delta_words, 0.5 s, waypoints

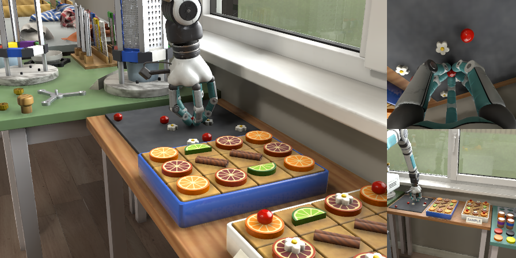R -1 368 1059, 10 99 7, 81 -12 57, 16, tips 0 -16 146, 15 -5 146, 10 13 146, -9 13 146, -15 -5 146. Base. Camera 400, 0 35 94, 100 1 0

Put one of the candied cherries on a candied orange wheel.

R left 1 up 21 tipaway 0 close 14t500503498i496502498m496496497r503496497l505502497 B500500500
